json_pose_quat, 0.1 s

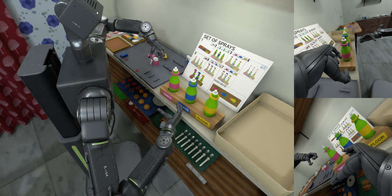R 375 -72 937, -14 99 0, 99 14 0, 81, tips 13 -10 103, 18 89 104, 3 90 105, -11 90 102, -24 88 86. L 391 241 1001, -28 -49 -83, -76 64 -12, 24, tips 13 -14 91, 13 -65 91, 5 -36 62, -8 -33 55, -18 -33 50. Base. Camera 181 -604 1569, 12 69 -71, 98 -21 -4
{"right": {"position": [0.375, -0.072, 0.937], "rotation": [0.535, -0.463, -0.534, -0.463], "gripper": 0.081, "thumb": [0.013, -0.010, 0.103], "index": [0.018, 0.089, 0.104], "middle": [0.003, 0.090, 0.105], "ring": [-0.011, 0.090, 0.102], "little": [-0.024, 0.088, 0.086]}, "left": {"position": [0.391, 0.241, 1.001], "rotation": [0.236, 0.388, -0.874, 0.173], "gripper": 0.024, "thumb": [0.013, -0.014, 0.091], "index": [0.013, -0.065, 0.091], "middle": [0.005, -0.036, 0.062], "ring": [-0.008, -0.033, 0.055], "little": [-0.018, -0.033, 0.050]}, "base": [0.000, 0.000, 0.000]}

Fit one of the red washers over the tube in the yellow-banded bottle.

{"left": {"position": [0.362, 0.290, 0.964], "rotation": [0.170, 0.353, -0.913, 0.116], "ring": [-0.008, -0.033, 0.056]}}
